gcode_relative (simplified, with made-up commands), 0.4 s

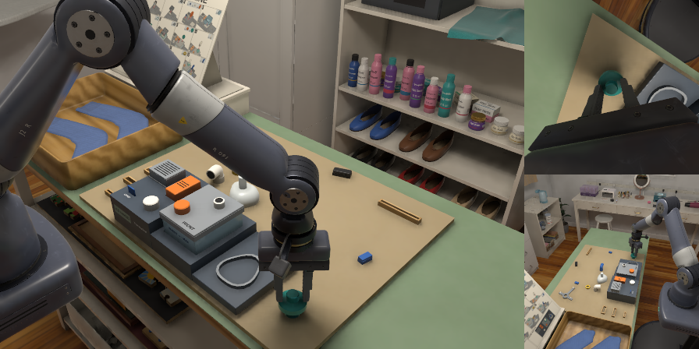R 393 -387 60, 0 0 -100, -72 70 0, 34. Base. Camera -69 -800 716, 58 60 -56, 71 -70 -2

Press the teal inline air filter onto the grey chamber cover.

G91 G1 X-0.4 Y0.0 Z0.0 A0.0 B0.0 C0.0 S0.4
